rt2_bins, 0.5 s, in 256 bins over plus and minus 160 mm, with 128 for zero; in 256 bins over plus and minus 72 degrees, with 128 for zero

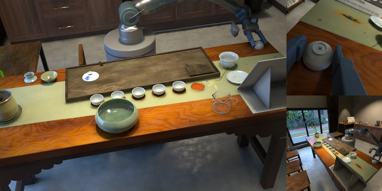R 516 600 -5, 81 -31 -50, -33 -94 5, 61. Base. Camera 1690 -800 977, -70 36 -61, 50 86 -6

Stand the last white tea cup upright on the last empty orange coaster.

0 128 128 149 128 128 128 110 128 128 128
